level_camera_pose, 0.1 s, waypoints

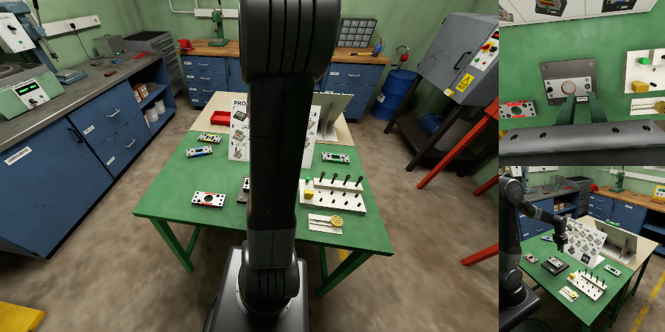R 88 506 539, -1 100 0, 99 1 -16, 22. Base. Camera 1538, 0 70 71, 100 0 0
R522627385499600500599501484022 B500500500

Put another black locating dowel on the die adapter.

R544629384500600500599500484022
